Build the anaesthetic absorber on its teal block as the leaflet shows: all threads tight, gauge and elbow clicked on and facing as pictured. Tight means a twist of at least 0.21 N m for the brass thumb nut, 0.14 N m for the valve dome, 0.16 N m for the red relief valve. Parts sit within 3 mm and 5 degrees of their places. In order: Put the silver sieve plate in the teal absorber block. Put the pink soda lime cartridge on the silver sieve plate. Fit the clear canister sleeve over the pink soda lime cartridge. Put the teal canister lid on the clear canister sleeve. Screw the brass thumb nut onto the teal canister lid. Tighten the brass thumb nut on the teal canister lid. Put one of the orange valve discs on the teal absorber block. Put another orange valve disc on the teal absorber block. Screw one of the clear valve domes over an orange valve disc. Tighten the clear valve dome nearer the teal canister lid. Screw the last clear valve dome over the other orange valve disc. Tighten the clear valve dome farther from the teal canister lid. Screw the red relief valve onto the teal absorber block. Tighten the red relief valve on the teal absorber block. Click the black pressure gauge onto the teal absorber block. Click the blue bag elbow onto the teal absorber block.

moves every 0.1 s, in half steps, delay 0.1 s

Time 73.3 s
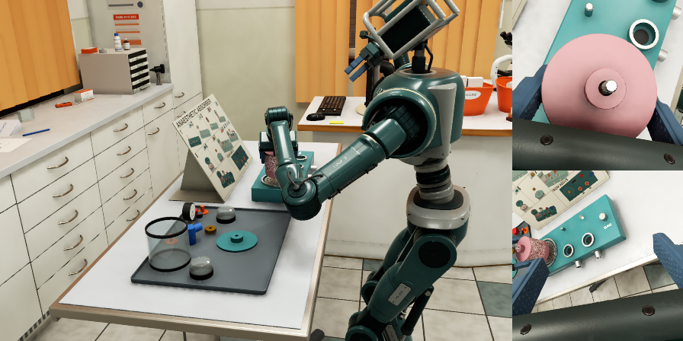C521 R577589701426567495530540587110e643617732 L510641625501580560600500498089e521631527

hold
L500498500
hold
L500502500
L500508500
L500512500
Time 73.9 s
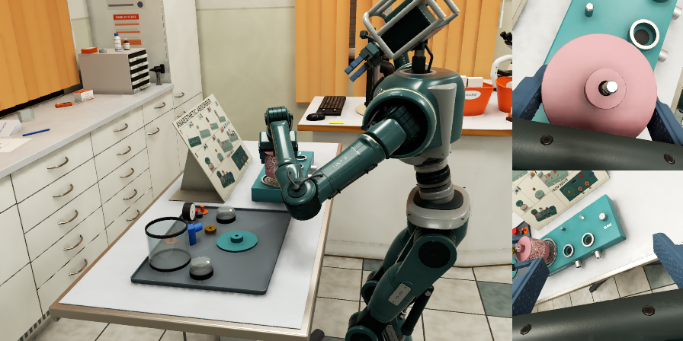C521 R577589701426567495530540587110e643618732 L510641625501580560600500498089e521632527

L500514500
L501512498
L501506498
hold
hold
